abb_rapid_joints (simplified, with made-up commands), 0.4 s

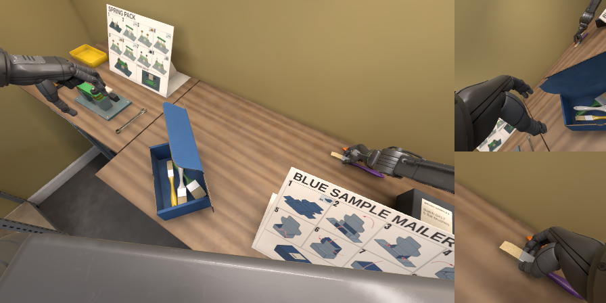R joints 73 67 -116 87 27 -23 103, 524 -412 12, 11 22 -97, 90 -43 0, 15, tips 15 23 105, 22 51 105, 7 51 104, -8 34 51, -17 33 46. L joints 123 102 -102 126 108 -64 -14, 392 334 354, 14 -11 -98, -76 63 -18, 60, tips 12 -3 105, 20 -75 106, 5 -76 106, -8 -34 55, -18 -33 50. Torso joints 850. Base. Head 6 57. Camera 121 8 627, 54 5 -84, 10 -99 0
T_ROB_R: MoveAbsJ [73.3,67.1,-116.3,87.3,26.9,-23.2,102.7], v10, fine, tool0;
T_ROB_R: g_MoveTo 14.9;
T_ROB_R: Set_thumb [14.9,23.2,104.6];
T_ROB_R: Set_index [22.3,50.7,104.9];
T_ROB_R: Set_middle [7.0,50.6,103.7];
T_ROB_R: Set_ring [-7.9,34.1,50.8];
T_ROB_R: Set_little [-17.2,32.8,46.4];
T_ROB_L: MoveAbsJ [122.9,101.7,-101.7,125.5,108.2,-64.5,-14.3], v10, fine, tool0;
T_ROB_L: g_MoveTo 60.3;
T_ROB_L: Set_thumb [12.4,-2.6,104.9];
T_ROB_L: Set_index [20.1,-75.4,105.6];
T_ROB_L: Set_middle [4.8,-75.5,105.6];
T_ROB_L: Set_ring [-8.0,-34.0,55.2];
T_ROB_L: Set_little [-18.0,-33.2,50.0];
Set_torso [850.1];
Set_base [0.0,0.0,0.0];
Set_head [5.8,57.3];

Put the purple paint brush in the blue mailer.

T_ROB_R: MoveAbsJ [73.1,66.8,-116.4,86.8,27.1,-22.8,102.8], v10, fine, tool0;
T_ROB_R: g_MoveTo 0.3;
T_ROB_R: Set_thumb [15.9,58.2,87.6];
T_ROB_R: Set_index [17.2,33.5,97.2];
T_ROB_R: Set_middle [4.0,35.6,97.7];
T_ROB_R: Set_ring [-8.9,34.1,48.8];
T_ROB_R: Set_little [-17.2,32.8,44.4];
T_ROB_L: MoveAbsJ [122.9,101.4,-101.7,125.6,108.1,-64.4,-14.1], v10, fine, tool0;
T_ROB_L: g_MoveTo 60.2;
T_ROB_L: Set_thumb [12.5,-3.1,104.6];
T_ROB_L: Set_index [20.1,-75.5,105.6];
T_ROB_L: Set_middle [4.8,-75.7,105.6];
T_ROB_L: Set_ring [-8.0,-33.9,54.7];
T_ROB_L: Set_little [-17.9,-33.2,49.4];
Set_base [0.2,-0.1,0.0];
